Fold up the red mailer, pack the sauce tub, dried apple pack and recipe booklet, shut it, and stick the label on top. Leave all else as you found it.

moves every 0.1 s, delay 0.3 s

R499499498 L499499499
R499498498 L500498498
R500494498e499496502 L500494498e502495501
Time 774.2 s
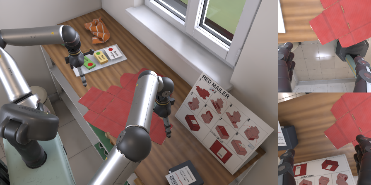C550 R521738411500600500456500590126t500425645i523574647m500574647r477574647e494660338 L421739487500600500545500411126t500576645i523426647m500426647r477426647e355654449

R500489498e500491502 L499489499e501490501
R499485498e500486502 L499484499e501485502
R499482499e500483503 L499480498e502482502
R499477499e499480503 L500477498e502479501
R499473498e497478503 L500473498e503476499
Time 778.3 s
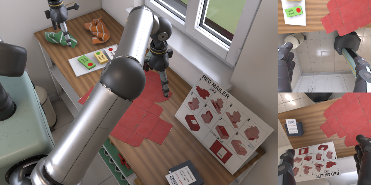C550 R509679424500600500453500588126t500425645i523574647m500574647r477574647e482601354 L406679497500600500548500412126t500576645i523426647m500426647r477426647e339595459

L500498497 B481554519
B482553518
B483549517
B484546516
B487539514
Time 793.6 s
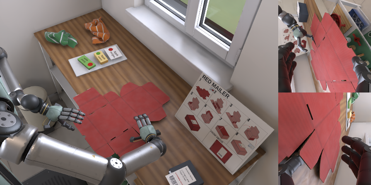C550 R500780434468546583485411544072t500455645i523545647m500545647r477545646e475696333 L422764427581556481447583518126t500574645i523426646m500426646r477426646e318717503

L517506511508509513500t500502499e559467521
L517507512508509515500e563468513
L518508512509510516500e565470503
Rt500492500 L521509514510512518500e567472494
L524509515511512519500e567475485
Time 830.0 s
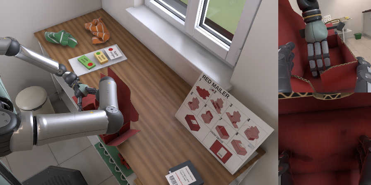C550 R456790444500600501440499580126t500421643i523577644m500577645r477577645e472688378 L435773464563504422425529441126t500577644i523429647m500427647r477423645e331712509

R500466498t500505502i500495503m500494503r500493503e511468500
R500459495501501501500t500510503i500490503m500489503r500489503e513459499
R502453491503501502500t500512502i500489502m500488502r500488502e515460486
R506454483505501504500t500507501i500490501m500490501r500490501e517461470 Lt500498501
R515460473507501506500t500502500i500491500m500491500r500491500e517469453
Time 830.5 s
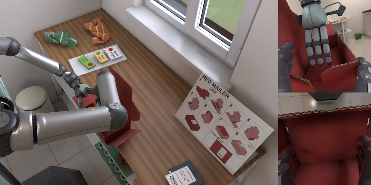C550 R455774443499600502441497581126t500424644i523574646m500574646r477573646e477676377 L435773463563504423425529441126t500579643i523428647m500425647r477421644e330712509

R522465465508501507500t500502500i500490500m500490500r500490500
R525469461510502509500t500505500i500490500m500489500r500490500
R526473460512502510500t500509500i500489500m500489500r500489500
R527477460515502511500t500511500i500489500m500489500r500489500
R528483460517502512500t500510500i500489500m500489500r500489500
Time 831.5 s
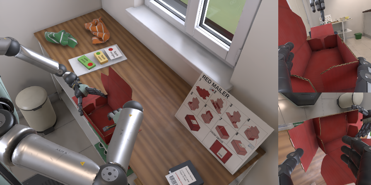C550 R478747407468582547456443570076t500446646i523541647m500540647r477540647e475664306 L435773463563505423425529441126t500579643i523428647m500425647r477421644e330712509

R520532474519501512500t500510500i500495500m500495500r500494500
R513530483520501512500t500510500i500495500m500496500r500496500
R506528493520500512500t500510500
R500527503519499512500t500511500
R496524508517499510500t500504499i500497499m500496499r500497499
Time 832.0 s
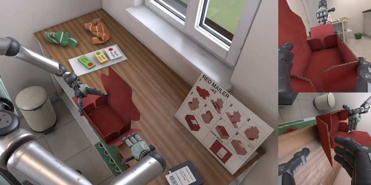C550 R489763393453550573475413543050t500461646i523528647m500528647r477527647e471675302 L435773463563505423425529441126t500579643i523428647m500425647r477421644e331712509

R495514506509500506500i500499500m500499500r500499500
Rt500503499
Rt500506499i500498500m500499500r500498500
Rt500514497i500494499m500494498r500494498
R500500504501500500500t500501500i500501500m500501500r500501500
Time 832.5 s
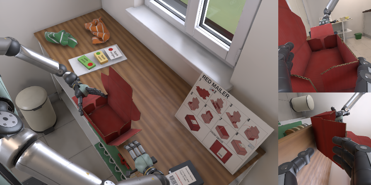C550 R489772394447525581488403522039t500468645i523525647m500525647r477525647e471690312 L435773463563505423425529441126t500579643i523428647m500425647r477421644e330712509

R499500516502497500500t500499501m500502500
R496500526504495501500
R493498528506496503500
R488497526507498504500
R484496523508499505500
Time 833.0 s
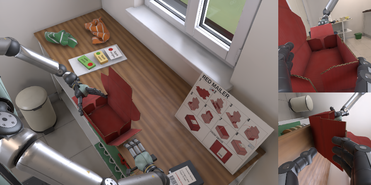C550 R488771400444522580488402518034t500473645i523525646m500525646r477525647e472693318 L435773463563505423425529441126t500579643i523428647m500425647r477421644e331712509

R482497522508500506500
R482498523508500506500
R483500523506500505500
R485501522504499503500
R488501520502498501500
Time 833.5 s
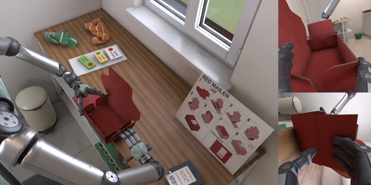C550 R480770413441504580497400503035t500473645i523525646m500525646r477525647e470701325 L435773463563505423425529441126t500579643i523428647m500425647r477421644e331712509

R492500515496498497500
R495500509490499492500
R495499507487499489500
R494499507485499488500
R494500507485500488500
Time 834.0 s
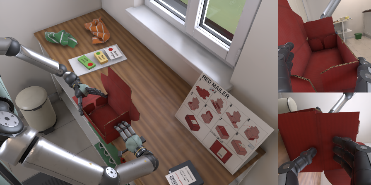C550 R475770422439508579495400506033t500474645i523525646m500525646r477526647e470701327 L435773463563505423425529441126t500579643i523428647m500425647r477421644e331712509

R494501506485500489500r500498499
R494501506484500489500t500498501e509478497
R494502506484500488500t500497501i500499500e509479500
R494502506485500488500e508482502
R495503505485500488500
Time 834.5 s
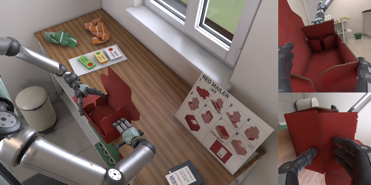C550 R473770424444542571474409533034t500474645i523526647m500526646r477526646e475689322 L435773463563505422425529441126t500579643i523428647m500425647r477421644e331712509

R495503505484500488500
R495503505484500488500m500500501r500500501
R495504505485500488500
R495505505485500488500
R495506504484500488500
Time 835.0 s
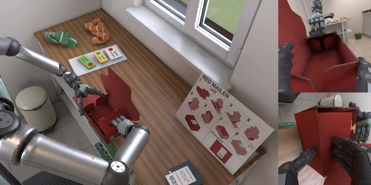C550 R471772426457572555456430556036t500472645i523525646m500525646r477525646e479680325 L435773463563505422425529441126t500579643i523428647m500425647r477421644e331712509

R495507504484500488500
R496509504485500488500t500501500
R496513503484500488500i500499501
R496515503483500488500
R496517502483500488500t500503500m500499500e499499548
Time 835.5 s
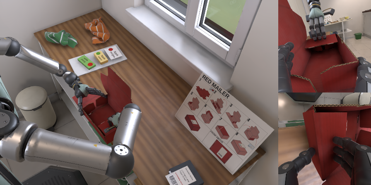C550 R470774428475591533443459571038t500471645i523526646m500526647r477526647e482676337 L435773463563505423425529441126t500579643i523428647m500425647r477421644e331712509

R497515503484500488500t500503499r500500499e496499549
R497512502486500489500t500507498i500496499m500496499r500497499e494501545
R499508500490500492500t500515496i500492498m500492498r500493498e495500530
R501504498495499495500t500524492i500488496m500488497r500488497
R502502497t500530487i500485495m500486495r500485495
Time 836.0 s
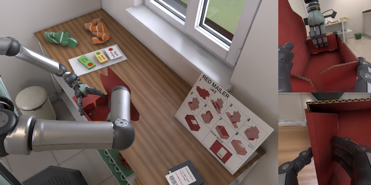C550 R469781429496600505438493578037t500471645i523525647m500525647r477525646e482676360 L435773463563504423425529441126t500579643i523428647m500425647r477421645e331712509

R501500498t500527488r500489497
R501499498500500500500t500524489i500487496m500488496r500489497
R501498498t500522490i500487496
R501497498t500521491i500487496r500489497 Lm500500499
R501497498i500488497m500490498
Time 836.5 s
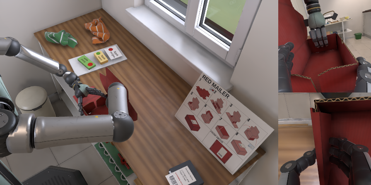C550 R470782427500600501438500578014t500484642i523516644m500515644r477515644e481675363 L435773463563505423425529441126t500578644i523428647m500425647r477421645e331712509

R500497499t500519491i500489497m500490498r500491498
R500497500t500518492i500489497m500491498r500491498
R500497499t500519491m500490497
R500497499i500488495r500490496
R500497499t500520490i500487495m500489496r500489496
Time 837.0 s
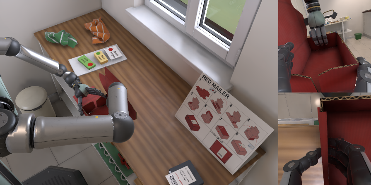C550 R471781427500600500438500578004t500488641i523511644m500510644r477510644e482675362 L435773464563505423425529441126t500578644i523428647m500426646r477422645e330712509

R500497499
hold
R500498498
R500497498t500521489i500486495m500488495r500488495
R500497498
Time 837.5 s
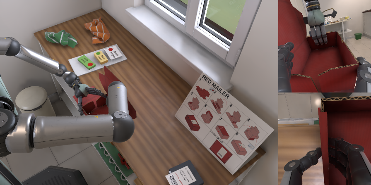C550 R471780427500600501438500578004t500489642i523510645m500510645r477509645e482674362 L435773464563505423425529440126t500578644i523428647m500426646r477421645e330712509

R500497499
R500497498
hold
hold
hold
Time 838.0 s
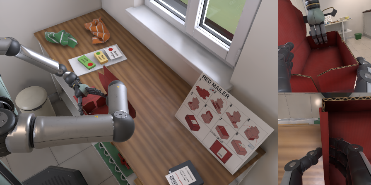C550 R471778427500600500438500578004t500489642i523510646m500510645r477509645e482673362 L435774464563505423425529440126t500578644i523428647m500426646r477421645e330712509

Rt500514494i500490496m500492497r500492497
R500499499t500503498i500498499m500498499r500498499
Rt500499500i500501500m500501500r500501500
hold
R500499499m500501500r500501500
R500498499t500499500i500501500
R500494499t500497500i500503500m500503500r500503500
R500489499t500490501i500510500m500510500r500510500
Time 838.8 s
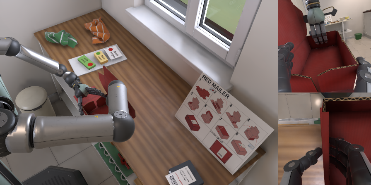C550 R471778427500600500438500578008t500487643i523513646m500512646r477511645e482673362 L435774464563504423425529440126t500578644i523428647m500426646r477421645e330712509

R500481500t500484501i500513500m500513501r500514501 Li500497499r500503501
R501474499t500480501i500513500m500514501r500515501 Lm500499500r500503501
R503475495i500512500m500513500r500513501 Lr500503501
R503486495t500488500i500512500m500512500r500512500 Lr500503501
Rt500489500i500512500m500512500r500512500 Lr500504502
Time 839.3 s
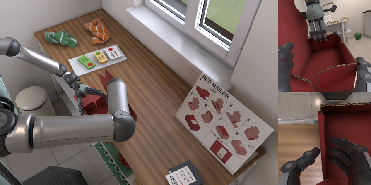C550 R471772426500600501438500578029t500476644i523523646m500522646r477522646e483669360 L435774463563504423425528440126t500577644i523426646m500426646r477422645e331712509

Rt500491500i500510500m500510500r500511500
Rm500507500 L500500500500500500500
Lr500505502
Ri500502500
hold
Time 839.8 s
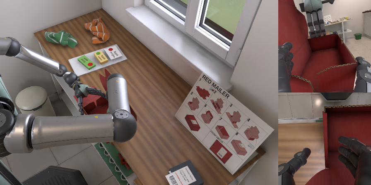C550 R472767425500600500438500578064t500458644i523540646m500540647r477540646e484667358 L435774464563505423425529441126t500577644i523425646m500424646r477423645e330712509

hold
R505495491
R511493484
R512495483
R510499485500501500500 Lr500502501
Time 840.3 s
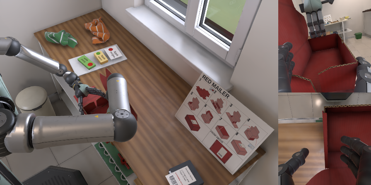C550 R472767425500600500437500578068t500456644i523542646m500542647r477542646e484667357 L435773464563504423425530441126t500577644i523425646m500424646r477425646e331712509

R505500491
R501500497
hold
hold
L499500499
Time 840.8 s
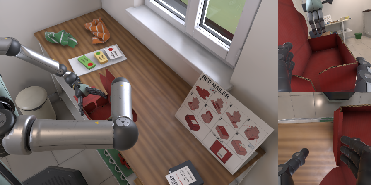C550 R477765418500600500438500579068t500456644i523542646m500542647r477542646e485666351 L436773464563505423425530441126t500577644i523425646m500424646r477425646e331712509

hold
hold
R500499498
Lt500499501
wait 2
R500504499500501500500 Lt500498500
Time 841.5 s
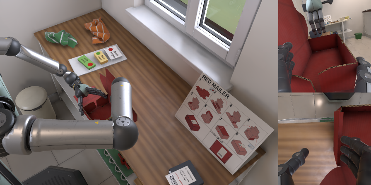C550 R477765418500600500438500579068t500456644i523542646m500542646r477542646e485666350 L435773464563504423425530441126t500577644i523425646m500424646r477425646e330712509

R500512500500502500500
R500517500500502500500 Lt500498500
R500516500
R500514499 Lt500501500
R500512498
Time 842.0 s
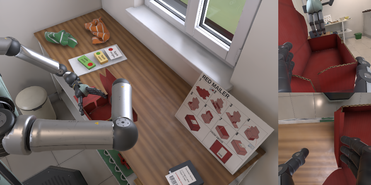C550 R477768418500600500440500580068t500456644i523542646m500542646r477542646e484668351 L435773464563504423425530441126t500576644i523425646m500424646r477425646e331712509

R500510497
Ri500502502m500502502
Ri500503502m500503502
R500510497r500502502
Ri500503502
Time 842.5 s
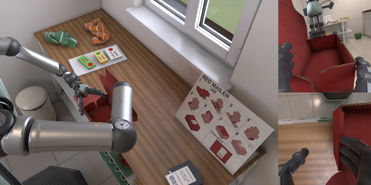C550 R477770419499600503440497580067t500456644i523541645m500541646r477541646e484669350 L435773463563504422425529441126t500577644i523425646m500424646r477425646e331712509

hold
Rr500502501
Rm500503502 Lr500501500
Ri500503502
R500506496t500497500i500507501m500507501r500506500 L499499499t500503498i500496498m500497498r500498498
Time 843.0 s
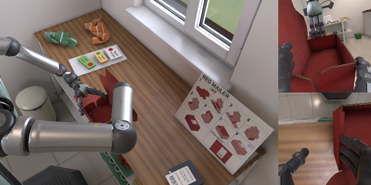C550 R477769419498600503440496580068t500456644i523542646m500541646r477542647e484669349 L435773463563504423425529441126t500577644i523425646m500424646r477425646e331712509

R502499493t500494501i500511501m500511501r500510501 L498497498t500504498m500496498r500496498
R501495495t500491501i500515500m500515500r500514500 L497494498t500504498i500496498r500495498
R497494501497500497500t500489500i500517499m500517498r500513499 L496493497r500496498
R493496507496500497500t500488500m500513498e499495521 L491492501r500498499
R490501511t500487500r500507499e498494529 L485492510r500500499
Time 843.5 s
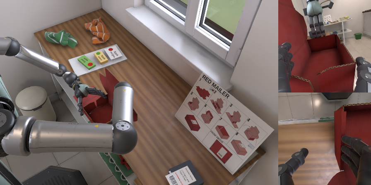C550 R478769417499600501440498580079t500453645i523549648m500549648r477549648e484668349 L435773463563505422425529441126t500579643i523422645m500422644r477422644e329711510

R490506513497500498500i500502500m500502500e497495528 L481492517503499499500r500501501
R492508513r500503500 L480494517509498498500
R493509512498500499500 L480495515514497497500
R493510510498500499500 L480496512517496496500
R493512509498500498500 L478498511521496495500t500495503i500504502m500505502r500504502
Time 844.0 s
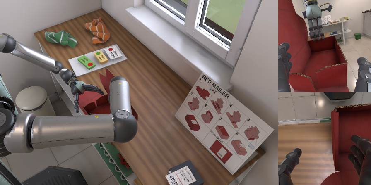C550 R475770422502600496440505580109t500437645i523563647m500564646r477562646e483666361 L428769468564507424426531441126t500581642i523421644m500421644r477420643e321705513

R493514508498500498500 L475500510524495494500t500491503i500508503m500508503r500508503
R494516508498500499500 L476501507526494494500t500489502i500511502m500511502r500510502
R495516507499500499500 L479501504526494494500t500489501i500511501m500510501r500511501
R496516506499500499500 L483501503525494494500t500496500i500510500m500510500r500510500
R496516505499500499500 L485501502526494494500i500509500m500509500r500510500
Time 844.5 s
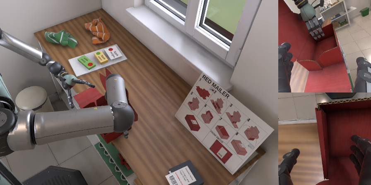C550 R471777428505600492440509580110t500435645i523563647m500563646r477563646e480671372 L416769475572528436434559452126t500576644i523426646m500426646r477426646e305692517

R497514503 L484502502526494494500t500498500i500505500m500505500r500505500
R498512501500500499500 L484502502526494494500t500494500i500505500m500505500r500505500
R499510500 L484502502526493494500t500491500i500504500m500504500r500504500
R499510499 L484502502526493494500i500501500m500501500r500501500
R500509498 L487501501520495495500t500494501i500505500m500505500r500504500
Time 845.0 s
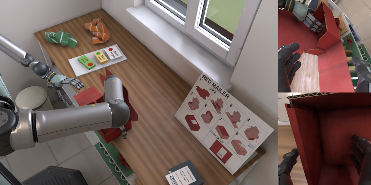C550 R469785431506599490441512580110t500435645i523563647m500563646r477563646e477677377 L407770478582545464446582482110t500568645i523440646m500440647r477440647e294683516

R500509498 L495501500t500501500i500501500m500501500r500501500
R500508498498500499500 L500501500502499500500t500499499
Rm500499500 Lt500497500i500501500m500501500r500502500
Lt500488501i500506501m500506501r500506501
Ri500501500r500502501 L500511499t500499500i500500501m500500501r500500501
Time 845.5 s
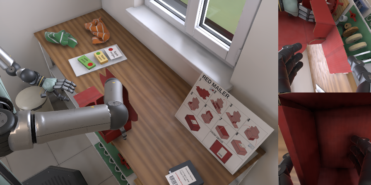C550 R469787432505600492440509580110t500435645i523562647m500563646r477562646e477678376 L401771480587547486454588506099t500561646i523445646m500445647r477444647e290684514

L500534500501498499500t500500499i500498500m500498500r500498500e512525496
L506541502t500503499
Rr500503501 L518527504500498500500
Rr500503500 L527513504
L532503504
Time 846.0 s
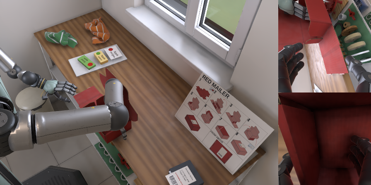C550 R469787432505600493440509580110t500435645i523562647m500563646r477562647e477678375 L401781480588547488454588506094t500557645i523445647m500445647r477445647e294693513

Rr500504500 L527493503501501500500
Ri500501500 L518480502501503500500
Rr500504500 L511472500500508498500
L509468499499513496500
L511470497497516493500
